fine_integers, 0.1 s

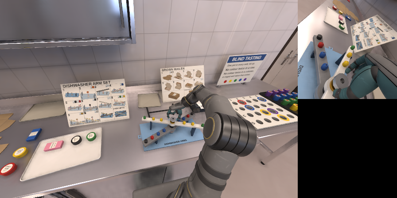R 439 -93 132, -9 6 -99, 45 89 2, 27, tips 13 12 105, 13 66 105, 5 37 62. Base. Camera 25 141 620, 78 -16 -61, -20 -98 0
43880,-9342,13183,-7030,-29526,-626,2699,1310,1188,10461,1298,6610,10501,520,3685,6201,0,0,0

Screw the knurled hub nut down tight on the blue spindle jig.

43806,-9222,12758,-6410,-30760,38,2740,1317,1175,10461,1302,6590,10503,521,3703,6200,0,-19,0
